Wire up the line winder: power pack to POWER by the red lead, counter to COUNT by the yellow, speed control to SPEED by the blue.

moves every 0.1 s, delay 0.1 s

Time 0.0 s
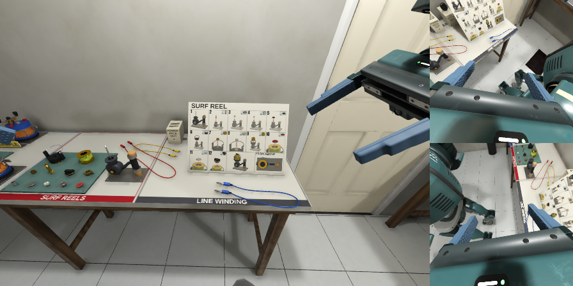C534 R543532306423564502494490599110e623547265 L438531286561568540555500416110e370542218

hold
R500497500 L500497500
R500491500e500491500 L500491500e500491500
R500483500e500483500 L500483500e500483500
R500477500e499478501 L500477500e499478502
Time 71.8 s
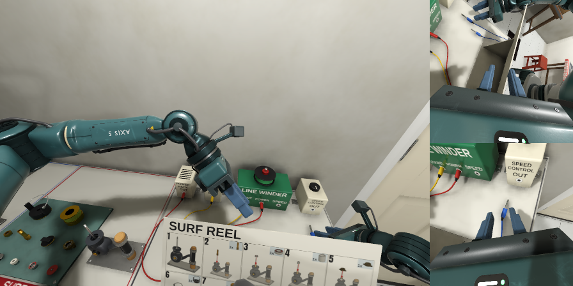C534 R585633319481578560595500530034e630569223 L517578299561568459493453412029e410547312

L503501494
hold
hold
hold
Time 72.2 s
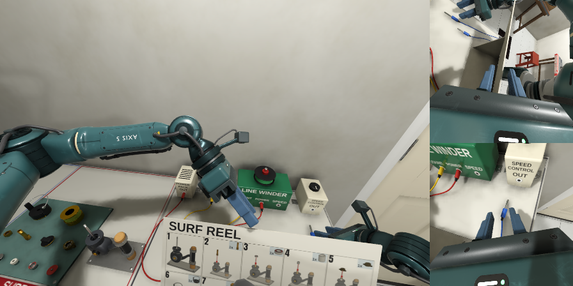C534 R585633319481578560595500530034e630569223 L519578297561565454488450414029e411548313

hold
R499507502 L505505495
R498514504 L510509489
R497519506 L513512487
R498521506 L513513487
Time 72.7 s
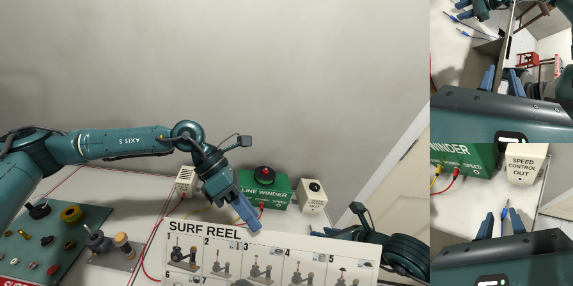C534 R584637320481578560595500530034e628574224 L522581294561565454488450414029e414550314

R499520504 L511512489
R500517501 L510510492
R500514500 L506506496
R499511500500499500500
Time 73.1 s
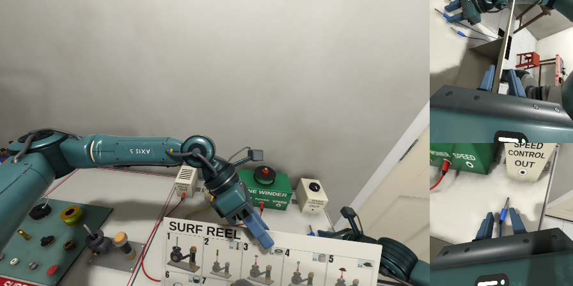C534 R584645321481578560595500530034e625579225 L526586289561564454488450414029e418551315

R500506500
hold
hold
hold
hold
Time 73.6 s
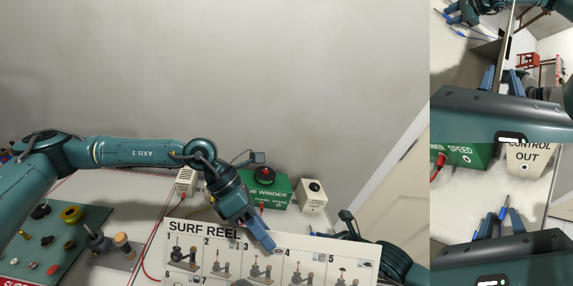C534 R583647321481578560595500531034e625579225 L526586290561564454488450414029e418551315

hold
hold
L500500501
hold
hold
hold
R500502500500500500466 L500500501500500500470
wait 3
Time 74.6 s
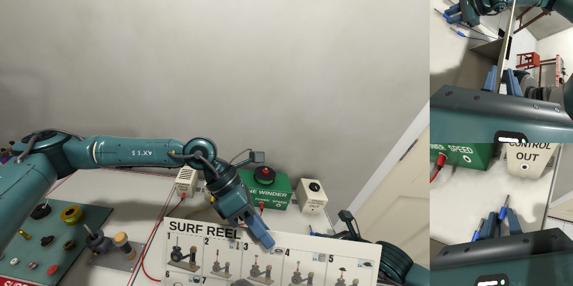C534 R583647321481577560595500531017e625580225 L526586290561564454488450414012e417551315

hold
hold
R501496500500501500500 L497500501
R502487500500503500500 L490500502
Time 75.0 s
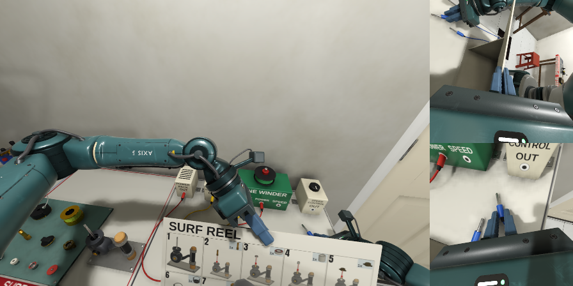C534 R583646321481578560595500530013e625579224 L526586290561564454488450414003e417552315

R506476504501505500500 L482499503e485495494
R512470509500507500500 L477499504501501500500
R514476513499510500500e503494507 L476499504
R510491515497514500500 L477499504
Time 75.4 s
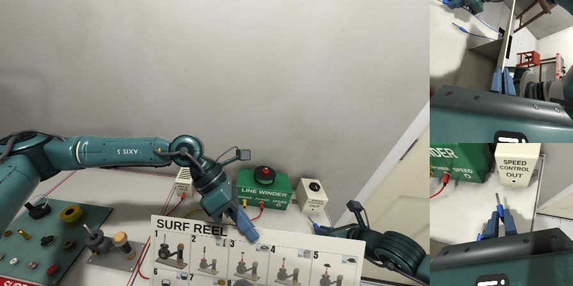C534 R588635325488578562598500520013e627575225 L517585292561564454488451414003e408550311

R505503513497516500500 L480500503
R503508510499517500500 L484501503
R502510506501517499500 L489502502
R501511503502515499500
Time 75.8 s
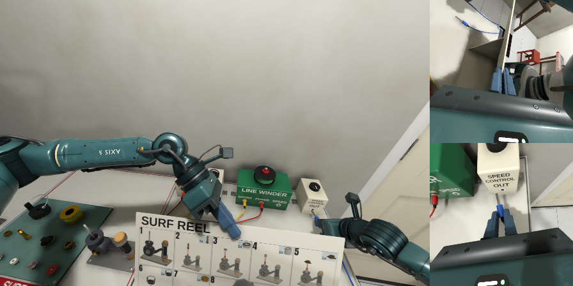C534 R590638329503579561600500495013e621586229 L510585293561564454488450414003e402551307

R501508502502510500500 L499501500500501500500
R500504501501505500500
hold
hold
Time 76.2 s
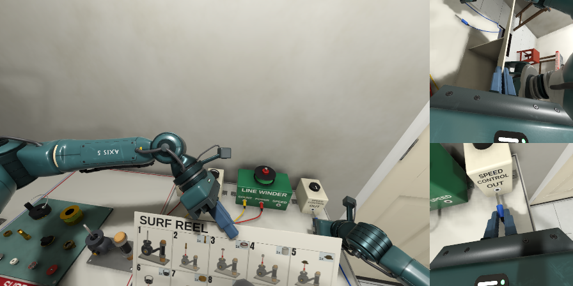C534 R590640330510578562599500485013e618590229 L510586293561564453487450414003e402551307

hold
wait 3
R501500504
R503501508
R502501509
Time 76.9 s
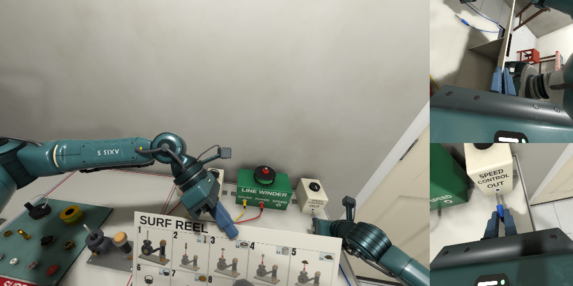C534 R590640331510578562599500485013e618590230 L510586293561564453487450414003e402551307

R501500508
R500499506
hold
hold
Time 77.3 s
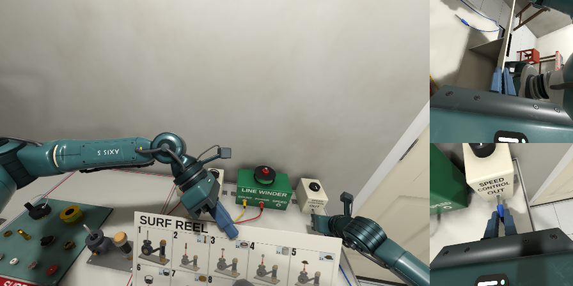C534 R591640334510578562599500485013e617591232 L510586293561564453487450414003e402551307

hold
R501500506
R502500513
R502500517
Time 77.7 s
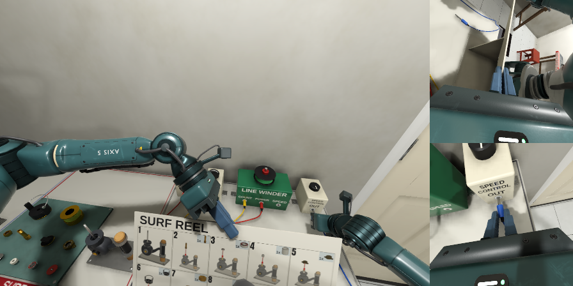C534 R591641336510578561599500485013e617591234 L510586293561564454487450414003e402551308

R503499521
R503499523
R503499524
R503499518
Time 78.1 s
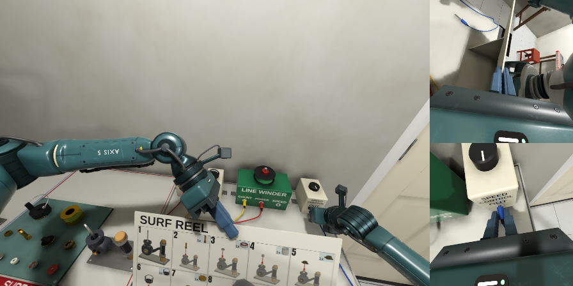C534 R592641341510580560599499485013e615593240 L510586293561564453487450414003e402551308

hold
L500501502
hold
R502498513
R501498508
R500498503
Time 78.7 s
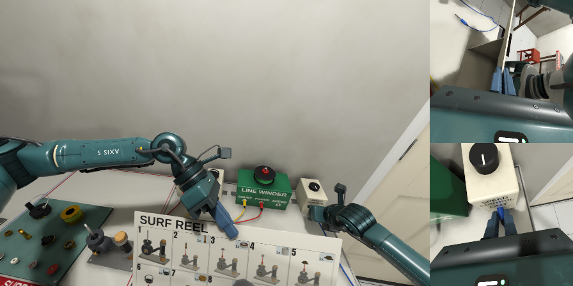C534 R592641341510580560599499485013e615593239 L510586293561564453487450414003e402551308

R500498501
R499499499
hold
hold
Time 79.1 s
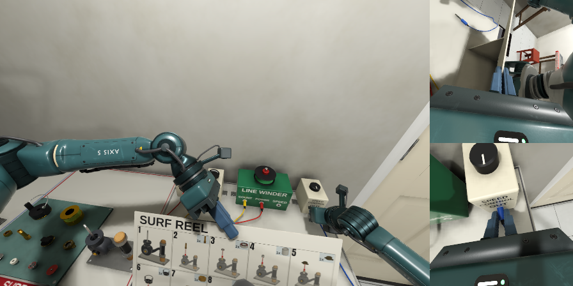C534 R592641340510578561599500485013e615593237 L510586293561564453487450414003e402551307

hold
R499499499501499500521
hold
hold
hold
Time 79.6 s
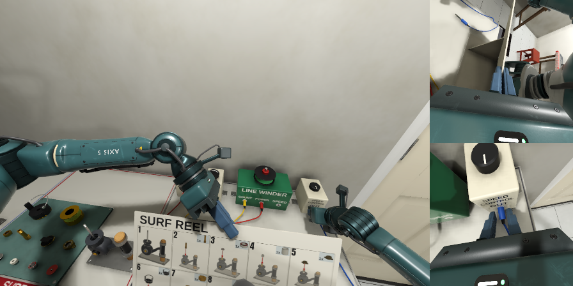C534 R592640340509578562599500486032e615592237 L510586293561564453487450414003e402551307

hold
hold
R500496499
R499490497499499500500
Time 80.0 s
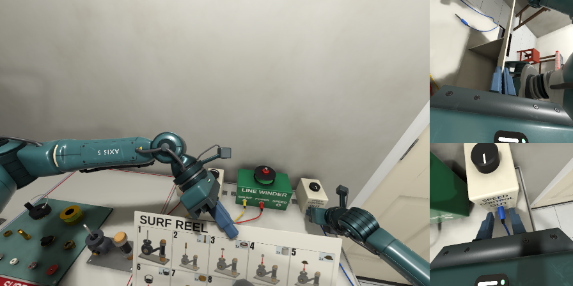C534 R592640340509578562599500486034e615592237 L510586293561564453487450414003e402551307

R497483489498497500500
R493478478498495500500
R488481468497493501500e519477483
R484486461496491501500
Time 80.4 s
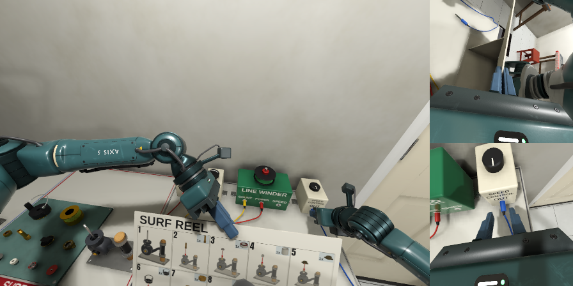C534 R588632331505580560600500493034e621585232 L510585293561564453487450414003e402551307

R480493458495490500500
R477500458495491500500
R475504462495492500500
R475506469495494500500
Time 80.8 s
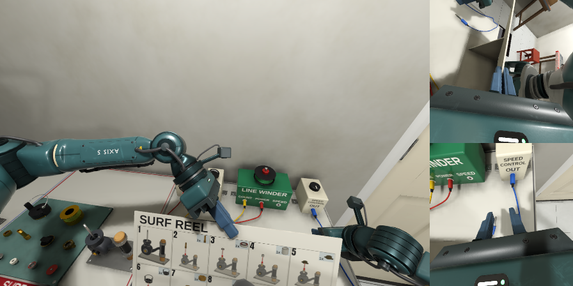C534 R579630313497584555600500506034e626577224 L510585293561564453487450414003e402551307

R478506476495496500500
R484506483496497500500
R490505491
R496503497
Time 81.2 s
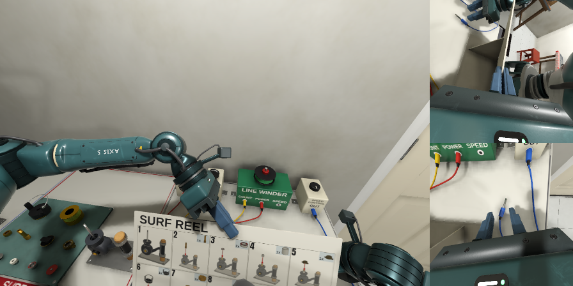C534 R572633306495586550599500511034e625579223 L510585293561564453487450414003e402551307

hold
hold
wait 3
R500506502
R499514503
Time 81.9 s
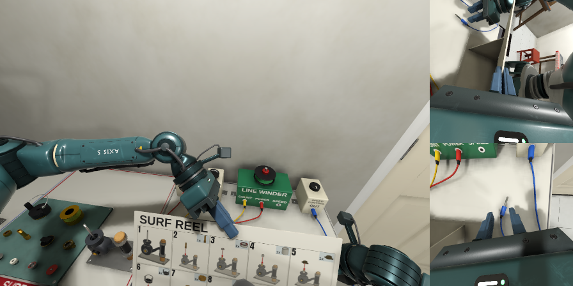C534 R571634306494586550599500511034e625580223 L510585293561564453487450414003e402551307

R499519504500501500500
R499520504
R499518503500501500500
R500516501
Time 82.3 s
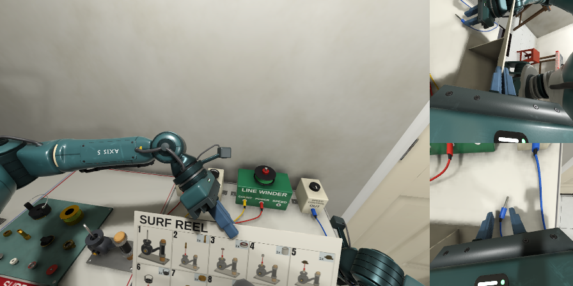C534 R571642307495587550600500510034e622585223 L510585293561564453487450414003e402551307

R500514500
R500511500
R500506500
hold
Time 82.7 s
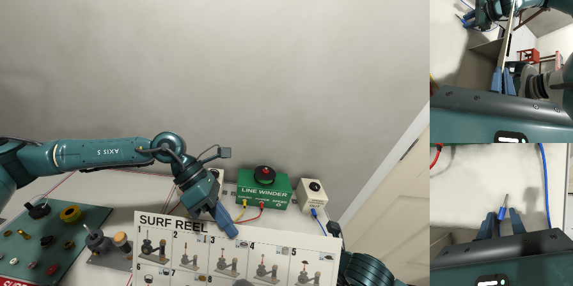C534 R571647307495587550600500509034e620587223 L510585293561564453487450414003e402551307

hold
hold
hold
R499501500500500500466
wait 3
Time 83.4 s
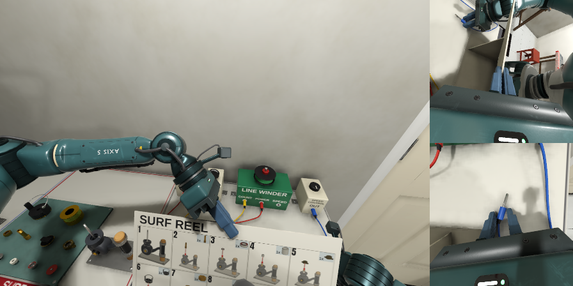C534 R571647307496586550600500509016e620587223 L510585293561564453487450414003e402551307

hold
hold
R501496500
R504487500499500500500
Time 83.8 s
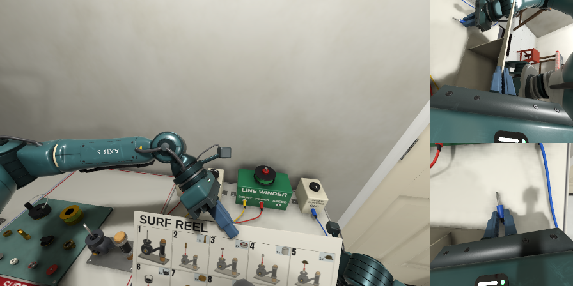C534 R571647307496587550600500509013e620587223 L510585293561564453487450414003e402551307

R509476506497499500500
R514470514493498499500
R511472525490498499500
R500477535489499499500e489509546
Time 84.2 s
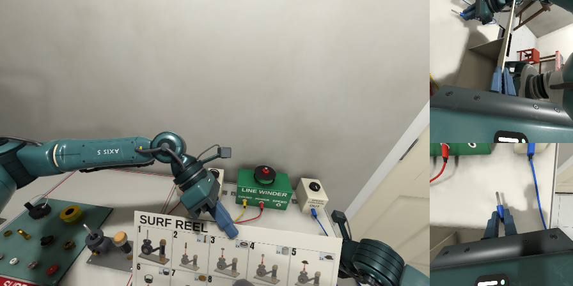C534 R575636312496590544599500511013e623583231 L510585293561564453487450414003e402551307

R486487539493502499500
R474498539498507499500
R470510532504511500500
R473516523509513500500
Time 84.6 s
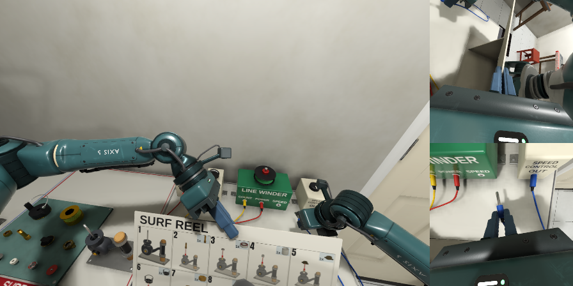C534 R568633328499593536600500504012e611593249 L510586293561564453487450414003e402551307

R479518514511513500500
R485517507510511499500
R492511503507507499500
R496505501503503500500
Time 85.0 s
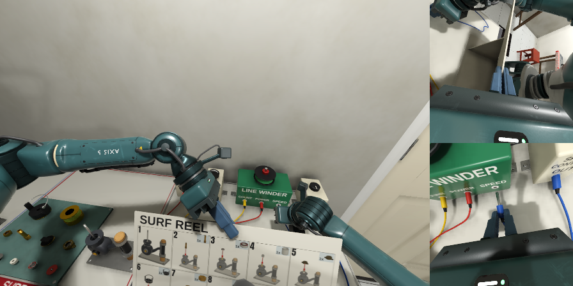C534 R560640334507587548599499487012e603600250 L510586293561564453487450414003e402551307

hold
hold
hold
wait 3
R501500503
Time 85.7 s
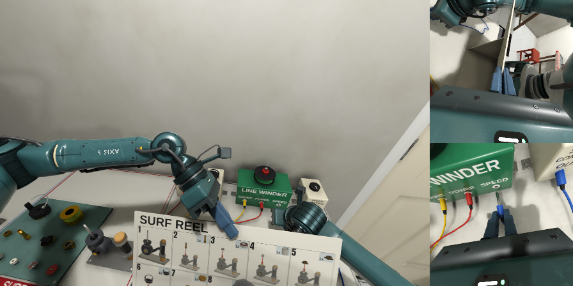C534 R559641334507587550599500486012e603600249 L510586293561564453487450414003e402551307

R502501507
R502500508
R501500507
R501500507
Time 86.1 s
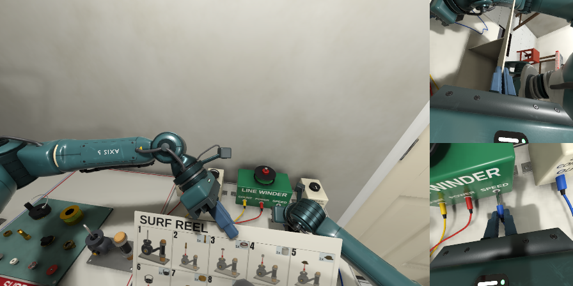C534 R560641337507587549599500486012e602600251 L510586293561564453487450414003e402551307

R501500506
hold
R500500501
hold
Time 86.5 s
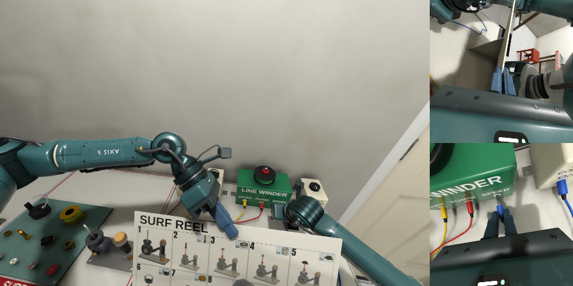C534 R560641338507587550599500486013e602600252 L510586293561564453487450414003e402551307

hold
R501500507
R502500513
R502500517
R503499521
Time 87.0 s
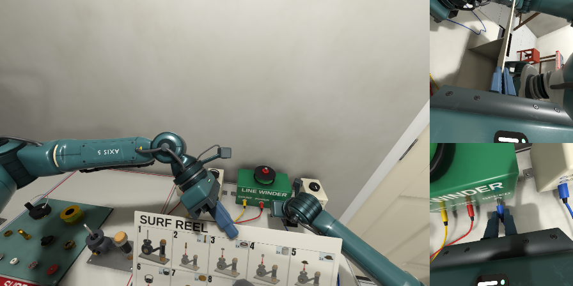C534 R560641342507588548599500486013e600600256 L510585293561564454487450414003e402551308

R504499524
R505499525
R503499519
hold
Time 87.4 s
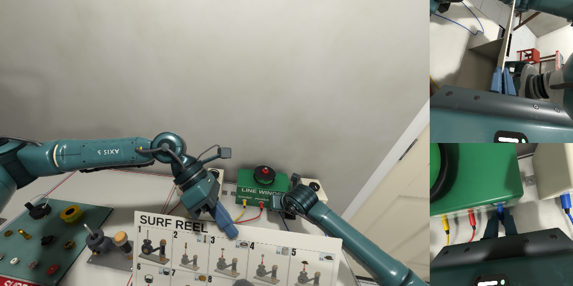C534 R561641346507588546599500486013e599599259 L510585293561564454487450414003e402551308

hold
hold
R502499508
R501499503
R500499501
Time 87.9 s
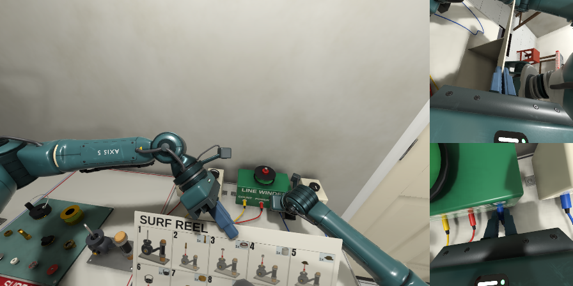C534 R561641345507588547599500485013e599599258 L510586293561564453487450414003e402551307

R500499499
R500499499502500500500
hold
hold
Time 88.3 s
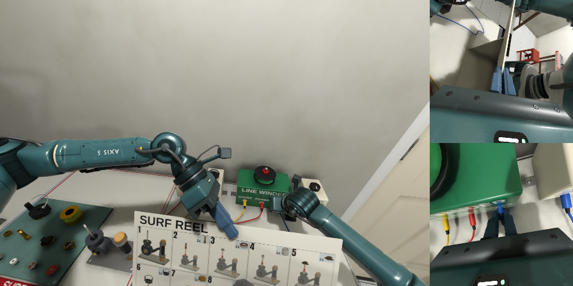C534 R561641345507587549599500485013e599600257 L510586293561564453487450414003e402551307

R500499499500500500519
hold
hold
hold
hold
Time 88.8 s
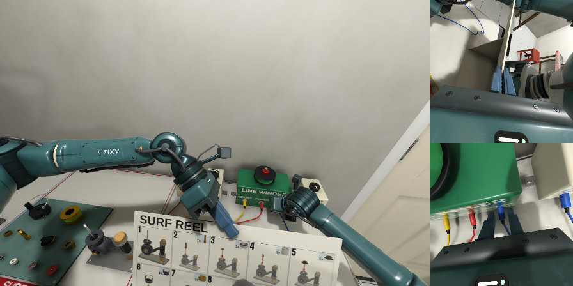C534 R561641345507587549599500485032e599599257 L510586293561564453487450414003e402551307

hold
R500495498
R502485496
R508475490500499500500
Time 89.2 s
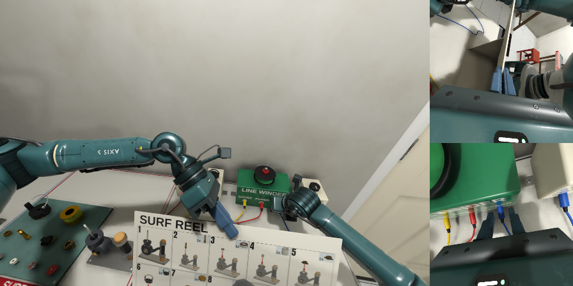C534 R561638344507587549599500485032e601599256 L510586293561564453487450414003e402551307

R517470480
R527472473499499500500
R535476470499498500500
R541482471
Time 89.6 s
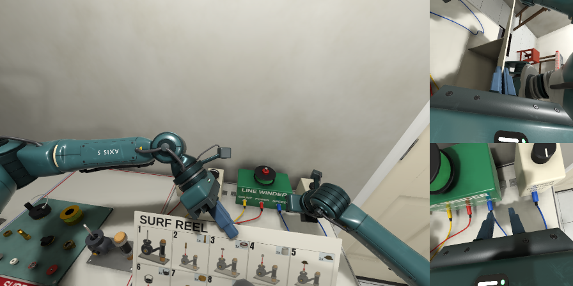C534 R572626333506587549599500487032e613592247 L510586293561564453487450414003e402551307

R545487473500499500500
R547490475501499500500 L503500502
R549492475 L508500507
R548493476501500500500 L514500513
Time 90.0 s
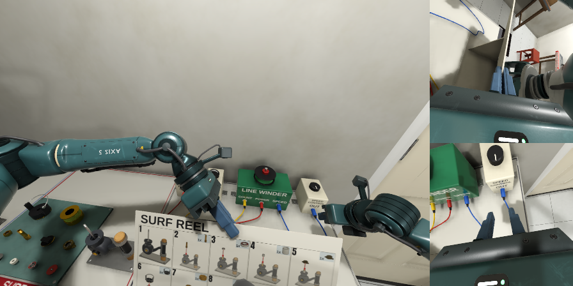C534 R593621322506587550599500489032e627575229 L511586294561564453487450414003e404551308

R549493477501500500500 L519500517
R547493477502500499500 L522499520500500500500
R543493477 L523499522
R534495480501500500500e499422498 L523499522500501500500
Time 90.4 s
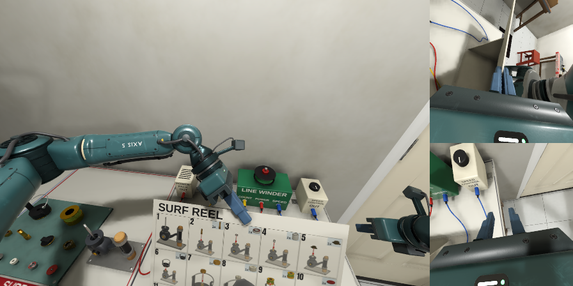C534 R613618311506585552599500489032e634541219 L520586302560564453486450415003e413552313

R525500485501500500500 L523499522
R515503490 L524499521
L524499521
L523499521500500500500
